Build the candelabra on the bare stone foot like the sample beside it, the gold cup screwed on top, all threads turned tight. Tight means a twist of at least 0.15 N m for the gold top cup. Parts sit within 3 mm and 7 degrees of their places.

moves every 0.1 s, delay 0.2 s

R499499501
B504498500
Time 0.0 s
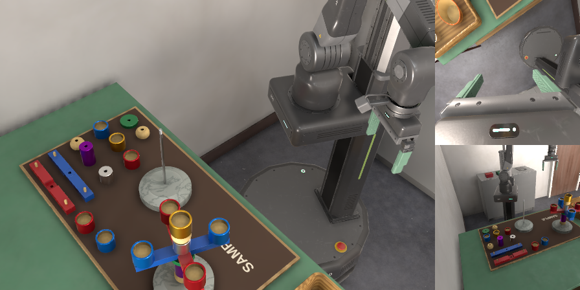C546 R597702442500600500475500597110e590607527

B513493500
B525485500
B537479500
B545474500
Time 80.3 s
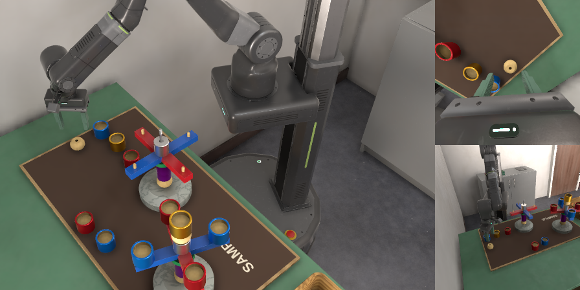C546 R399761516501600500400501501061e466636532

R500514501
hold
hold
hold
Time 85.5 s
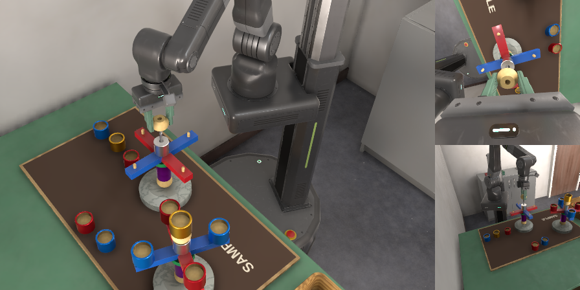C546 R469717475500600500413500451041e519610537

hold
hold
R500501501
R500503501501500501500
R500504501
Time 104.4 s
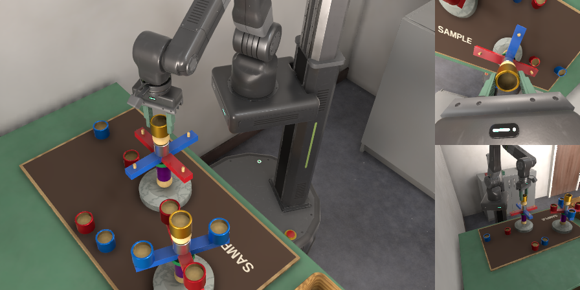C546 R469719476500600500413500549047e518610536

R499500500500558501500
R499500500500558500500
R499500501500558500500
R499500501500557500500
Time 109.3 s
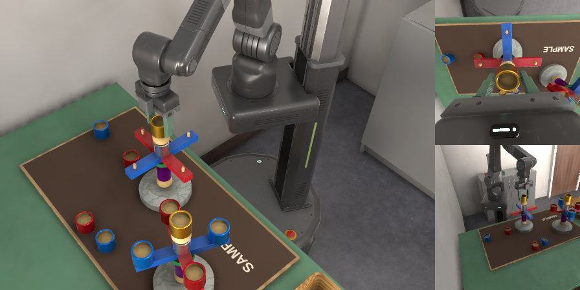C546 R468719475500600500571500430050e518610535

R501500501499501500490
R501500501500501500490
hold
hold
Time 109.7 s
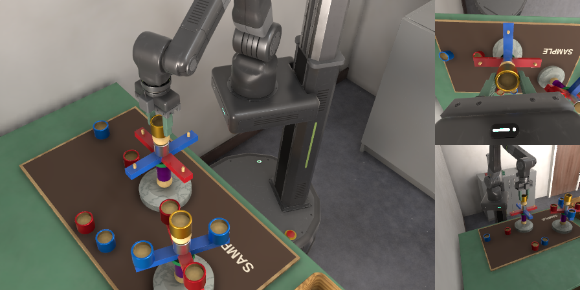C546 R469719475500600500573500431047e518610536

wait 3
R501500501500524500500
R501500501500549500500
R501500501500557500500
R501500501500558500500
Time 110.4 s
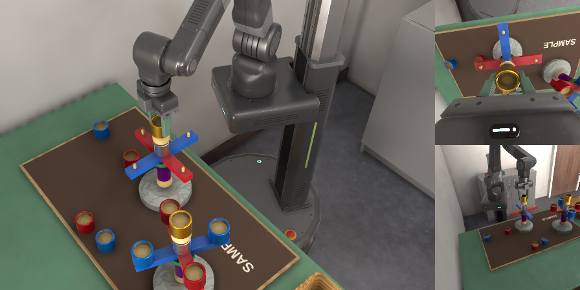C546 R468719475500600500553500415047e518610536

R501500501500559500500
R501500501500559500500
R501500501500558500500
R501500500500558500500
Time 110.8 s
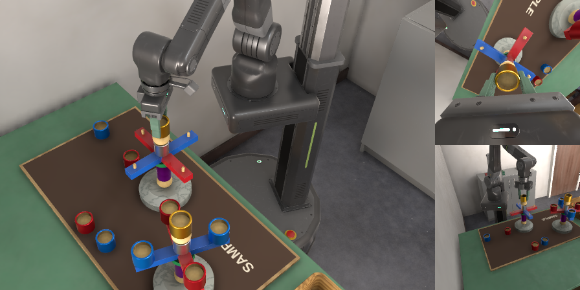C546 R468719476500600500469500405047e518610535

R501500500500558500500
R500500500499558500500
R500500500499559500500
R500500500500559500500
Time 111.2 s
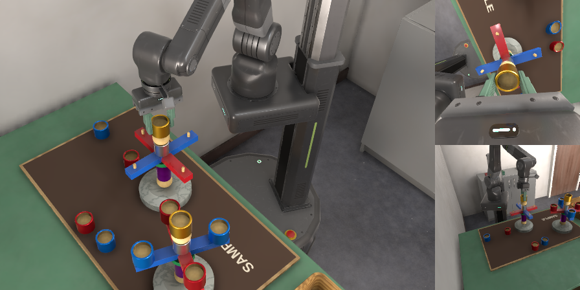C546 R469719476500600500407500463047e518610535

R500500500500558500500
R500500500500557500500
R500500500500558500500
R499500500500558500500
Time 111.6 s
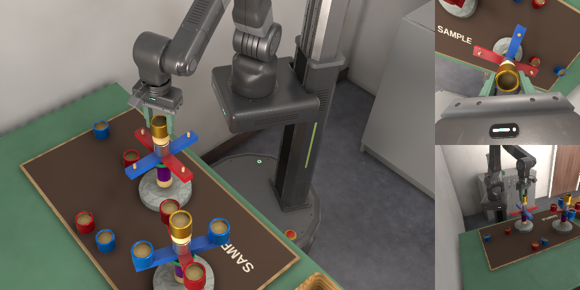C546 R469719476500600500413500549047e518610535

R499500500500558500500
R499500500500558501500
R499500500500558500500
R499500501500557500500
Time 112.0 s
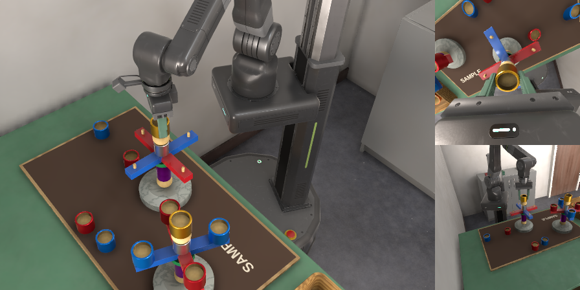C546 R469719476500600500482500598047e518610535

R499500501500557500500
R499500501500558500500
R499500501500558500500
R499500501500558500500
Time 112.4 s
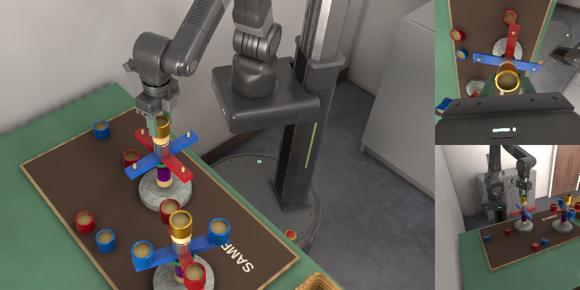C546 R469719475500600500564500576047e518610535

R499500502500558500500
R500500502500553500500
R500500502500533500500
R500500502500512500500
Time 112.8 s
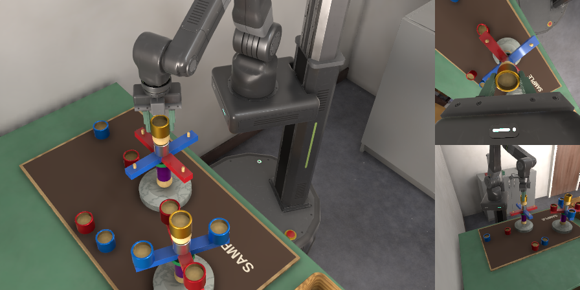C546 R469719475500600500600500500047e518610535

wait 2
R500500502500499500510
R500500502500499500509
hold
R500500502500500500500
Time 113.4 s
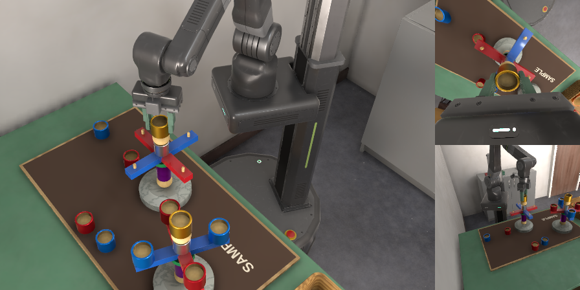C546 R469719475500600500598500480047e518610535

hold
hold
R500499501500496500500
R500499501500475500500
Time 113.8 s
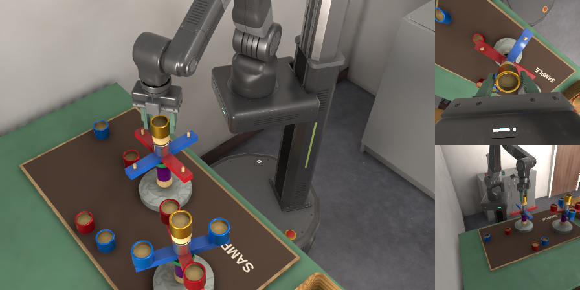C546 R469719476500600500598500480056e518610535

R500499501500454500500
R501499501500445500500
R501500501500442500500
R500500501500442500500
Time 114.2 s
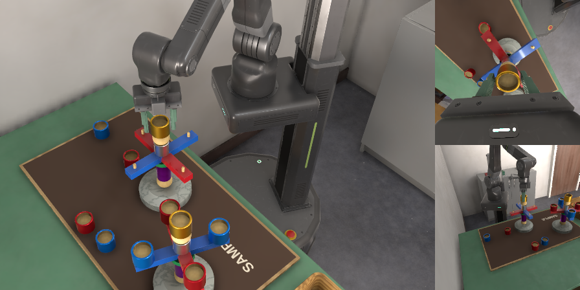C546 R468719476500600500596500527056e518610535

R500499501500443500500
R500499501500442500500
R500499501500442500500
R500500501500443500500
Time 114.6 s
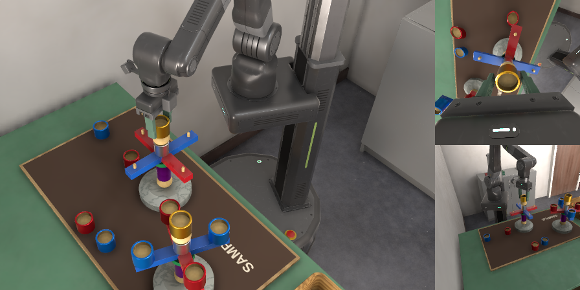C546 R469719476500600500541500591056e518610535

R501500501500443500500
R501499501500442500500
R500499501500442500500
R500499501500442500500
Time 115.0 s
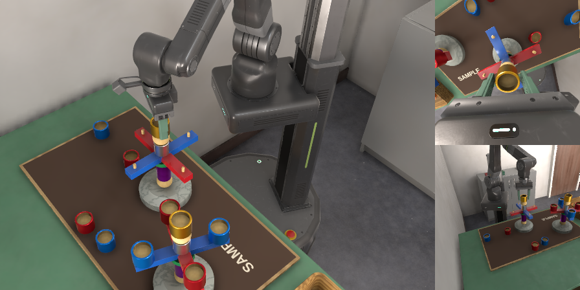C546 R469719475500600500456500590056e518610535

R500500501500442500500
R500500501500443500500
R500499501500443500500
R500499501500442500500
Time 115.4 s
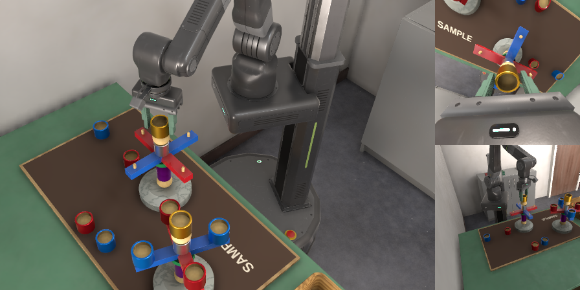C546 R469719475500600500403500522056e518610535

R501499502500442500500
R501500502500443500500
R500500501500443500500
R500499501500442500500
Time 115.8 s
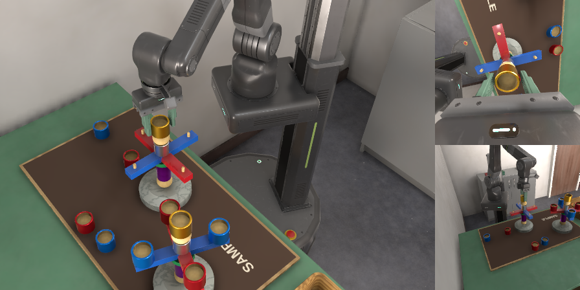C546 R469719476500600500421500439056e518610535

R500499501500442500500
R500499501499442500500
R500500501499443500500
R500500501500443501500
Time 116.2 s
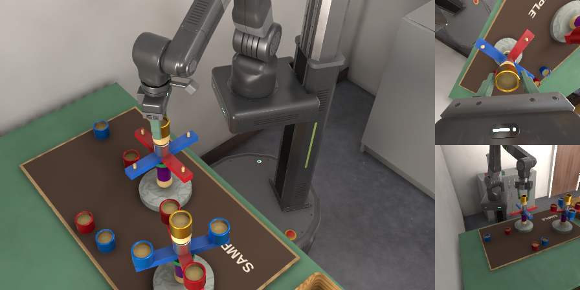C546 R469719475500600500496500400056e518610535

R500499501500446501460
R501499501500467500460
R501499502500489500460
hold
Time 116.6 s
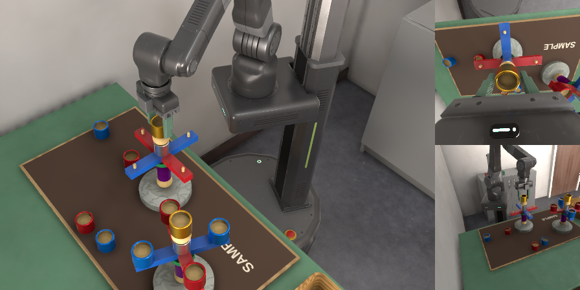C546 R469719475500600500569500428056e518610535

R500500501500500500460
R500500501500500500490
R500500501500500500490
R500500501500500500490
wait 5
R500500501500524500500
R500500501500549500500
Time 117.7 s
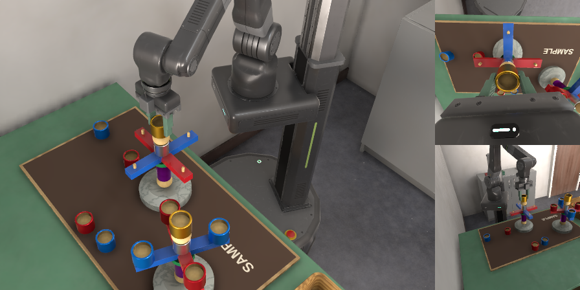C546 R469719476500600500572500431047e518610535

R500500501499557500500
R500500501499557500500
R500500501499558500500
R500500501499558500500
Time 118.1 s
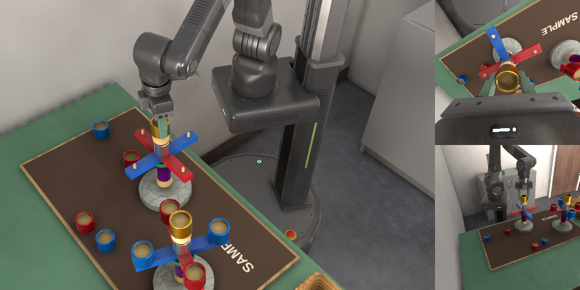C546 R469719476500600500522500403047e518610535

R500500501499558500500
R500500501499558500500
R500500501499557500500
R500500501499557500500
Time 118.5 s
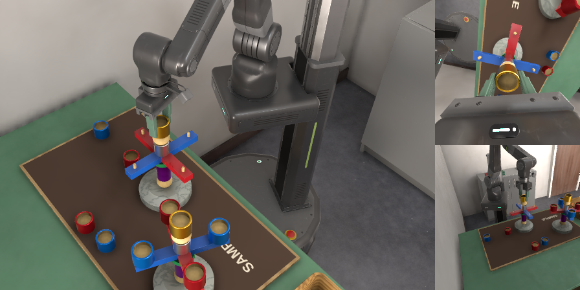C546 R469719476500600500439500421047e518610535

R500500501499558500500
R500500501500558500500
R500500501500558500500
R500500501500558501500
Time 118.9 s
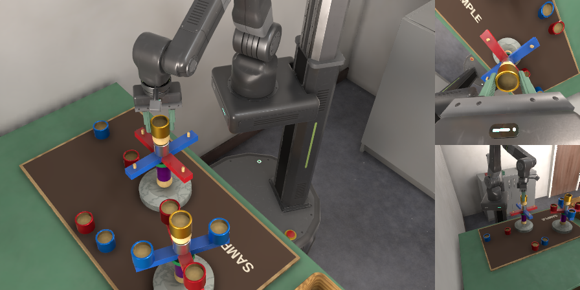C546 R469719476500600500400500496047e518610535

R500500501500557500500
R500500501500557500500
R500500501500558500500
R500500501500558500500
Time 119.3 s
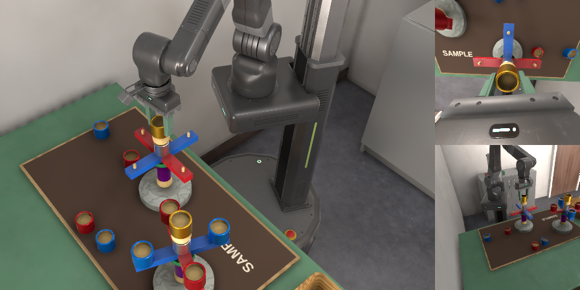C546 R469719476500600500433500575047e518610535

R500500501500557500500
R500500501500557500500
R500500501500558500500
R500500501500558500500
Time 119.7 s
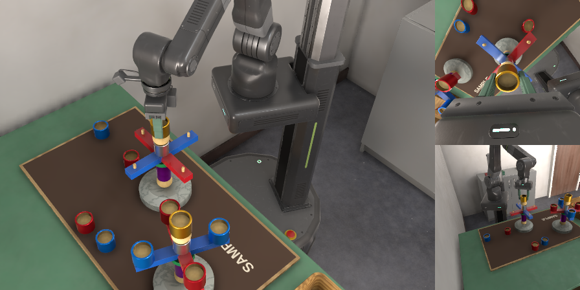C546 R469719476500600500515500599047e518610535

R500500501500558500500
R500500501500558500500
R500500501500558500500
R500500501500553500500
